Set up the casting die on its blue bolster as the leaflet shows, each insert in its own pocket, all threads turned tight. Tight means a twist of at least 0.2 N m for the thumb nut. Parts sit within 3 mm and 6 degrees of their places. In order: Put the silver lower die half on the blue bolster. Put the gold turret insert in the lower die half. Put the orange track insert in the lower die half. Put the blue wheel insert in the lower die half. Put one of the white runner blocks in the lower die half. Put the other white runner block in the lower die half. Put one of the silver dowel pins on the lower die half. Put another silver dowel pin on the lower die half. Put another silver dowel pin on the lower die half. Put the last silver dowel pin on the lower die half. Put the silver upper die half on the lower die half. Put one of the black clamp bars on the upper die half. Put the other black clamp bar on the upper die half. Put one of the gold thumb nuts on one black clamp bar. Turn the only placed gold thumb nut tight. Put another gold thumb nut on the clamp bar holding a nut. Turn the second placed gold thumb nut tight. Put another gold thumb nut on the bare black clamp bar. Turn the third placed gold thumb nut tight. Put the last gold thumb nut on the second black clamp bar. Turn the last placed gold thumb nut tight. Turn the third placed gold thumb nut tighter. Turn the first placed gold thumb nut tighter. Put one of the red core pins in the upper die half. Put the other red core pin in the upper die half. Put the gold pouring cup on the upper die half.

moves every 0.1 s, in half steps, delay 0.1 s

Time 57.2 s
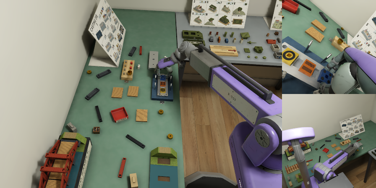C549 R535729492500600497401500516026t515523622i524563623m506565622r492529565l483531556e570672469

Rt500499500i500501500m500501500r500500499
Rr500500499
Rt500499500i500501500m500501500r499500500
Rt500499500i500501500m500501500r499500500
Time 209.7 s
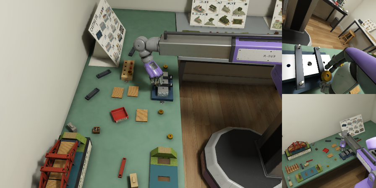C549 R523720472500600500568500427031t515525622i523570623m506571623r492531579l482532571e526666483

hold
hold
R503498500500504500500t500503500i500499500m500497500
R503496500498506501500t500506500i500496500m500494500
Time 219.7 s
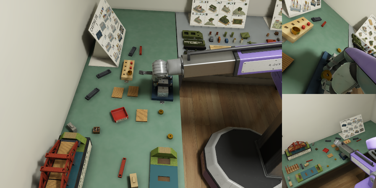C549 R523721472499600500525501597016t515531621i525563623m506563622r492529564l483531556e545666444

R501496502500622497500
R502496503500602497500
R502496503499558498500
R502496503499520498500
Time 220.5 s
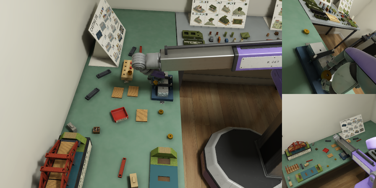C549 R523721472500600500590500543017t515531621i525563623m506562621r492529564l483531556e525666454

R502496503500494500500t500499500i500501500m500501500r499500500
R504496502500490500500r499500500
R501496502500486500500i500501500m500501500r500500499
R500498500500454500500t501500500i500501500m500501500r500500499
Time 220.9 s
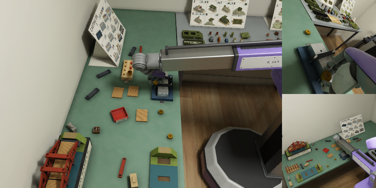C549 R524721472500600500588500547021t514528622i524564623m506564622r492529565l483531556e525666454

R499500498500418500500t500499499i500503500m500503500
R500498497500394500500t500497500i501504500m500504500
R502498499500386500500
R503496500500386503500i500502500r500500503l500500502
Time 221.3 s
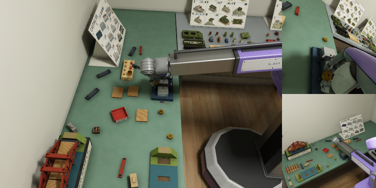C549 R523721472501600500551500586026t515527621i525567623m506567622r492529564l483531556e534666447

R502496503500390503500i499502500r500501506l500499506
R504496505501424502500m500501501l500500509
R504498502501466502500l500500508
Rm500501501r500501503l500501507
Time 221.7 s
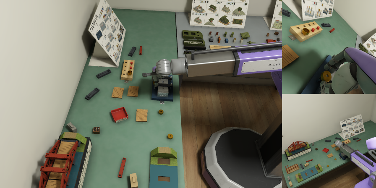C549 R523720472501600500492500600029t515525622i524570623m506569622r492530570l483531563e553665444

Rr499501503l500501506
R501498502m500501500r499501503l500502505
Rr499501503l500501502
Rr500501502l500501502
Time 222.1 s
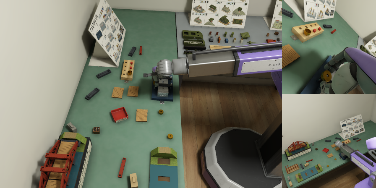C549 R523721472500600500491500600030t515525622i524570623m506570623r491531575l482532569e554666444

R501498502r500500502l501501502
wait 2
R502498503500504500500t500503500i500499500m500497500
R502498503500508500500t500505500i500497500m500495500
R501498502500510500500
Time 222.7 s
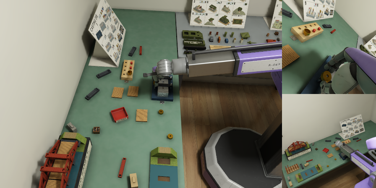C549 R523721473500600500492500600028t515526622i524569623m506569623r491531578l482532570e554666444

R501498502500510500500t500499500i500497500m500495500
R501498502500510500500i500497500m500496500
R501500502500516500500t501499500i500497500
R502500499500544500500i500497500
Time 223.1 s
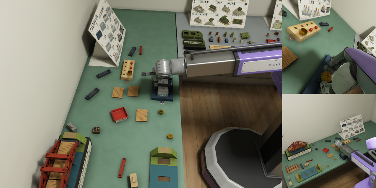C549 R523720473500600500498500600024t514525622i524566623m506564623r491531578l482532570e552666444

R502498499500576500500t501506499i499500500m500498499
R500498500500596500500t501514496i499496499m500494498r500499496l501499498
R500498500500602500500t502521493i498493498m500490496l501499496
R501498502500602500500t503520493i499491498m500489496r500499496l502499496
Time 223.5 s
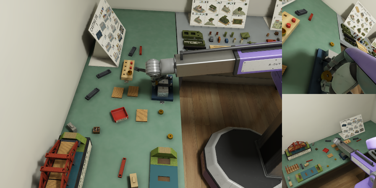C549 R523721472500600500548500588019t514529621i523564623m506562623r491531577l482532569e541666445

R502496503500596500500m500489495r500499496l502500496
R502496503499564498500i499491497r500499496l502500496
R502496503499528498500r500499496l501499496
Ri499492498r500499496l501499496
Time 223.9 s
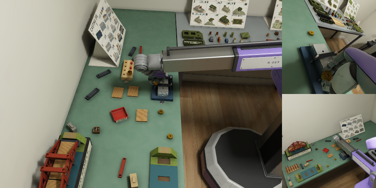C549 R523721472500600500586500551017t514530621i524562622m507562622r492530573l483531564e527666452

Rt505519493r500499496l500499496
hold
Rt502510497i499496499m499494498r500500499l500500499
Rt499500500i500500499m500501500r500501502l500500502
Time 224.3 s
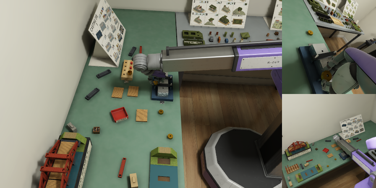C549 R523721472500600500586500551017t514530621i524562622m507562622r492529569l483530559e526666453

Rt500499500i500501500
hold
Rt500500499i500501500m500501500
Rt500499500i500502500
R501498502t501496500i500505500m500505500l500500501
Rt501493500i500508500m500510499r500501503l500501505
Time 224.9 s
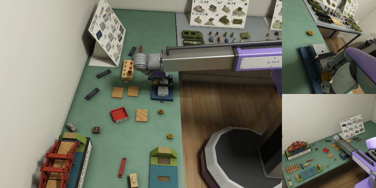C549 R523721473500600500586500551022t513527621i524564622m507564623r492530571l483530561e526666453

Rt501495500m500508500r500500504
Rt501498500r500500504l500500505
Rr499501503l500500503
Rl500501503
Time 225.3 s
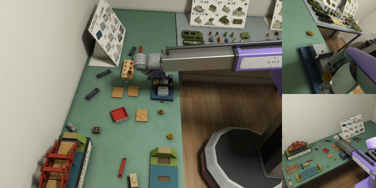C549 R523721473500600500586500551036t514522622i524572622m507573623r492530576l483530566e526666453

R503488500i500501501r500501502l500501502
R503470500500498500500l500501502
R504462489500480500500l500501502
R509472471500452500500l500501502
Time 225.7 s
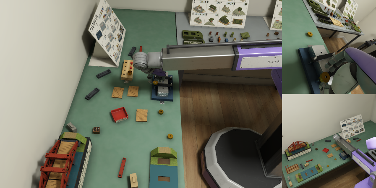C549 R523717472500600500585500552036t515522622i524573623m507573623r492531578l483531569e526664453

R513484453500422500500
R514492442500400500500
R515496437500388500500
R516496434501384502500
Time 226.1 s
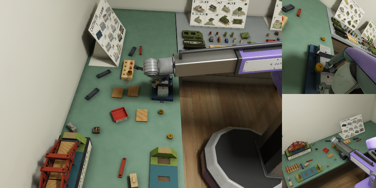C549 R525715463501600500546500589036t515522622i524573623m507573623r492531578l482532570e538661440

R517496433500382503500
R517498433500382503500
R518498434498382501500
R517500433498382501500
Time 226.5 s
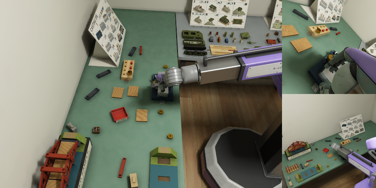C549 R528715450501600500469500595036t515522622i524573623m507573623r492531578l482532570e562660428

R517498433498382501500
R516498434500382503500
R516498434497382502500
R517498435497384502500
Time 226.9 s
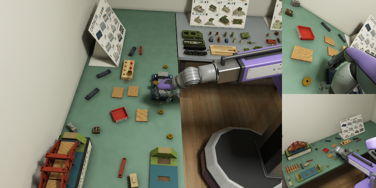C549 R531715436501600501410501544036t515522622i524573623m507573623r492531578l482532570e580660429

R515498437497384502500
R515498437496382501500
R512500436496382501500
R513502433496382501500
